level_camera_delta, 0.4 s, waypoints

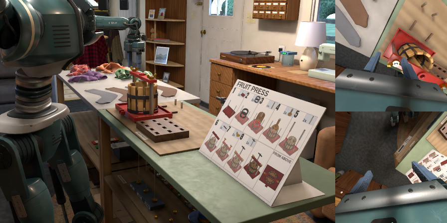R -121 -1 874, 0 100 0, 26 0 97, 110. L -163 292 1839, 0 100 1, 69 1 -73, 58. Base. Camera 519, 0 28 96, 100 -1 0

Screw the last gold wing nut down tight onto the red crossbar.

R500500500500500500500 L498508476499489500501 B500500500
